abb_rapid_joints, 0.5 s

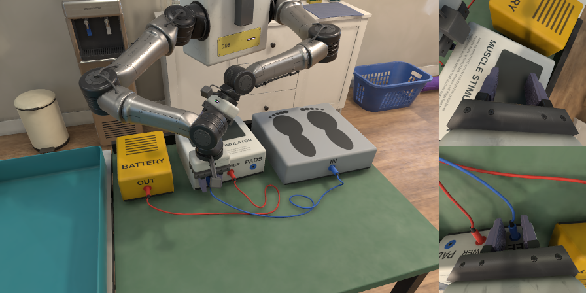R joints 60 67 -67 100 -102 88 47, 492 -427 46, 0 0 -100, -28 -96 0, 31. L joints 86 -17 -98 83 -102 41 14, 360 -344 112, -1 -68 -74, -100 2 0, 50. Torso joints 294. Base. Camera 1013 -785 657, -63 47 -61, 60 80 0
T_ROB_R: MoveAbsJ [60.5,67.0,-66.9,100.2,-101.8,87.5,47.5], vmax, fine, tool0;
T_ROB_R: g_MoveTo 31.0;
T_ROB_L: MoveAbsJ [86.1,-16.9,-98.4,82.9,-102.3,40.6,14.0], vmax, fine, tool0;
T_ROB_L: g_MoveTo 50.5;
Set_torso [294.2];
Set_base [0.0,0.0,0.0];

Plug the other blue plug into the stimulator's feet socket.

T_ROB_R: MoveAbsJ [64.7,67.4,-67.3,100.5,-101.6,88.8,47.5], vmax, fine, tool0;
T_ROB_R: g_MoveTo 72.4;
T_ROB_L: MoveAbsJ [88.3,-15.5,-96.7,84.9,-100.7,42.4,13.9], vmax, fine, tool0;
T_ROB_L: g_MoveTo 90.5;
